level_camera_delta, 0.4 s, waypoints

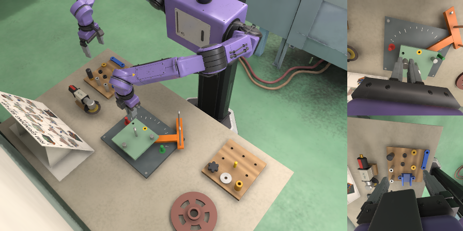R -422 944 1059, 0 100 0, 45 0 89, 94. L -220 991 705, 1 100 0, 75 -1 -66, 17. Base. Camera 1965, -3 82 57, 100 4 0

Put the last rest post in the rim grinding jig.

R502500499500499500500 L493540501499499502483 B501500500
